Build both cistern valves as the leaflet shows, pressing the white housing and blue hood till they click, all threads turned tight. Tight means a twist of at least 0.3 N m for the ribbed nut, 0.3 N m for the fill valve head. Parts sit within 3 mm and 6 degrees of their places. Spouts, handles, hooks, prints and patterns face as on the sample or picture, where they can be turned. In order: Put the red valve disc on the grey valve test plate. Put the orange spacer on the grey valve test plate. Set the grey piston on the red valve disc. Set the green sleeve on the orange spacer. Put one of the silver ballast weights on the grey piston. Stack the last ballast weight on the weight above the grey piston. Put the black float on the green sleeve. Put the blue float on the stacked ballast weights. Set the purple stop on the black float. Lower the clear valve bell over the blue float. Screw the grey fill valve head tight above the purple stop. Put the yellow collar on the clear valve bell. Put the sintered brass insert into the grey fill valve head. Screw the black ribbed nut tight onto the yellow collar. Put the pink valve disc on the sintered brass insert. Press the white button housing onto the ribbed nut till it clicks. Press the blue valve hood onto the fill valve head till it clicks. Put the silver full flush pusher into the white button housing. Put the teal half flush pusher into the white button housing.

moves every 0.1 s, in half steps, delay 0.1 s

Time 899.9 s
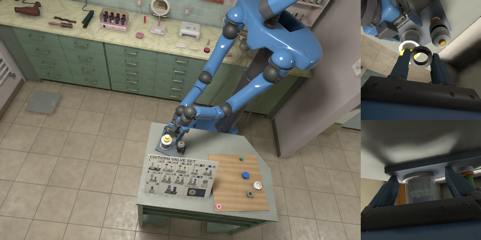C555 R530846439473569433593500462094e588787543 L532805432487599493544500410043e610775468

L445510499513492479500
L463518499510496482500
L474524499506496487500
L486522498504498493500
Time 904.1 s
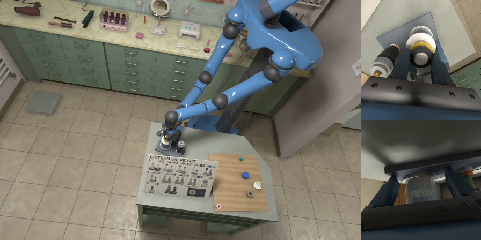C555 R530846439473569433593500462094e587787543 L525817432500600500443500582049e597754464

L497504497500492500500
L499502499500456500500
L499502499500418500500
L499500499500400500500
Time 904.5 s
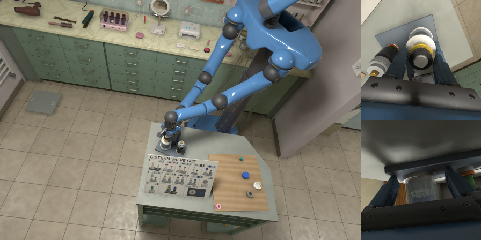C555 R530846439473569433593500462094e587787543 L525818432500600500420500559053e597754464

L499502499501396499500
L497502497501398499500
L496502496500398500500
L497504497499396499500
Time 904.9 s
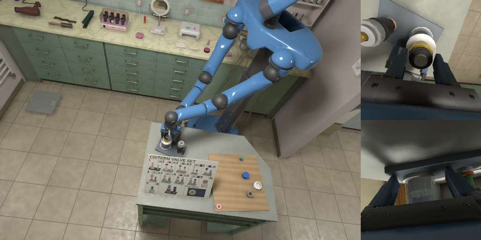C555 R530846439473569433593500462094e588787543 L525818432500600500400500495053e597754464

L499502499499396499500
L499500499500398500500
L499502499500398500500
L497502497500396500500
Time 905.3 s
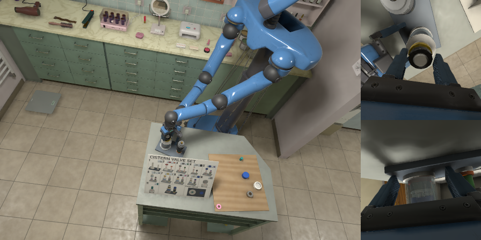C555 R530846439473569433593500462094e588787543 L525818432500600500441500419053e597755464

L497502497500396500500
L497502497500398500500
L497502497501398499500
L497502497501398499500
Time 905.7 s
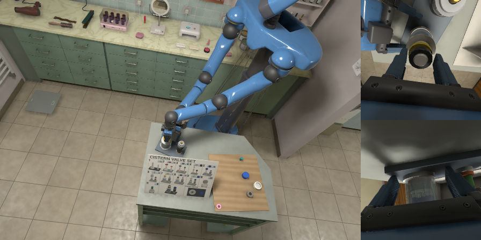C555 R530846439473569433593500462094e588787543 L525817432500600500515500401053e597754464

L499502499500396500500
L499504499500396500500
L499504499500398500500
L497500497500398500500
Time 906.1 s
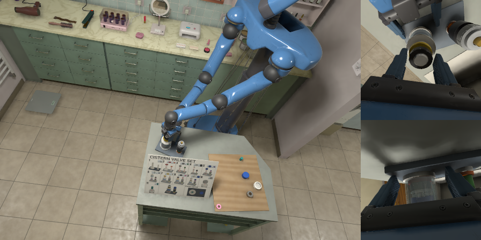C555 R530846439473569433593500462094e588787543 L525818432500600500575500434053e597755464

L497502497500398500500
L497502497500396500500
L497502497501396499500
L497502497501398499500
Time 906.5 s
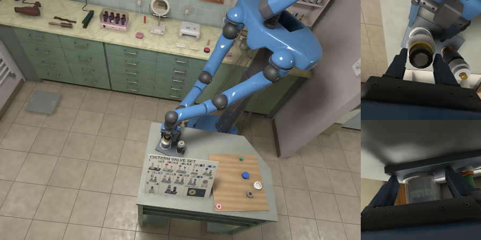C555 R530846439473569433593500462094e588787543 L525817432500600500600500506053e597754464

L497502497499398499500
L499504499499396499500
L499502499500396500500
L497502497500398500500
